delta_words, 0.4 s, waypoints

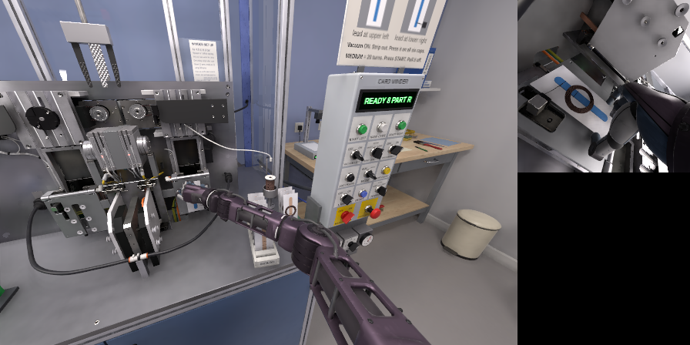R -241 334 573, -34 0 94, -94 -1 -34, 37, tips 12 6 94, 13 74 95, 5 37 62, -9 33 56, -18 33 50. Base. Head -20 26. Camera 496, 0 44 90, 100 0 0

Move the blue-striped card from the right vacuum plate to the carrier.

R right 0 close 18t501507500i501492499m500500496r500500497l501501497
